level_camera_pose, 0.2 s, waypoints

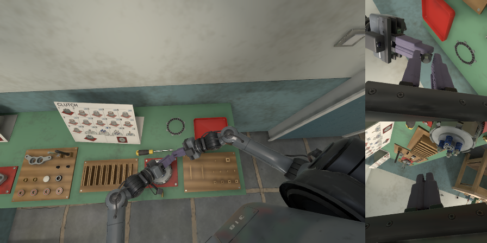R -37 829 148, -84 50 -19, 45 48 -75, 4. L -61 816 125, 66 42 62, -61 78 13, 22. Base. Head -39 69. Camera 1803, 0 93 36, 100 0 0
R491707287416550481545548425004 L485704281566542562439578513022 B500500500 E500500

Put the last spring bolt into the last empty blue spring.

R491707287416550481545548425000 L485704281566542562439578513000
